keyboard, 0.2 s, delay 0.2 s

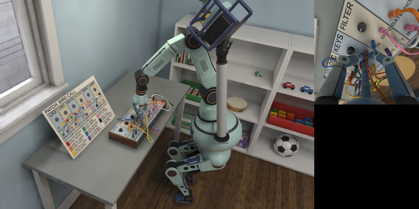R -40 957 1239, -1 100 -1, 92 0 -40, 5, tips 0 -10 146, 9 6 147, -11 1 146. Base. Camera 1787, 4 58 81, 100 -7 0

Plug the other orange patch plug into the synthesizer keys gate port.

> f5 z18
